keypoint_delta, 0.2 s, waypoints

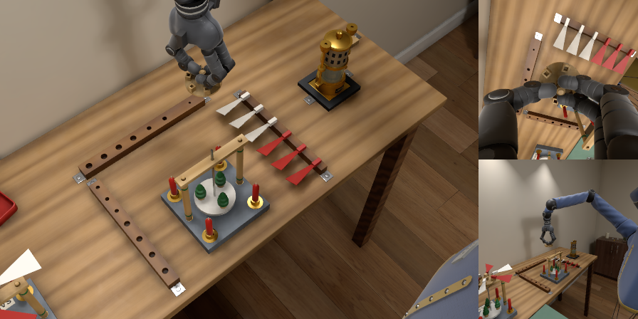R -78 910 804, 4 100 -2, 84 -5 -54, 0, tips 0 -13 158, 15 8 160, -15 9 160. Base. Camera 1972, 0 84 55, 100 0 0

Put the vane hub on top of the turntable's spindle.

R505481450500499499499499497t500503499i500498499m500498499
